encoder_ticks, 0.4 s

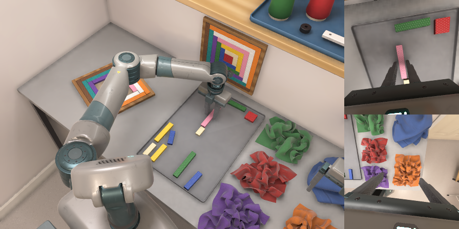R joints 109 58 -86 112 -73 104 -124, 520 -335 281, 0 0 -100, 0 -100 0, 128. L joints 83 35 -90 86 85 -85 58, 676 220 31, 0 0 -100, 12 -99 0, 31. Torso joints 630. Camera -31 -240 1172, 42 41 -81, 70 -72 -1
3287,2709,1067,3322,1217,3235,641,128,2997,2450,1018,3028,3013,1077,2707,31,630

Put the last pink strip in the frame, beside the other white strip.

3287,2709,1067,3322,1217,3235,641,128,2991,2449,1017,3027,3008,1083,2708,31,630
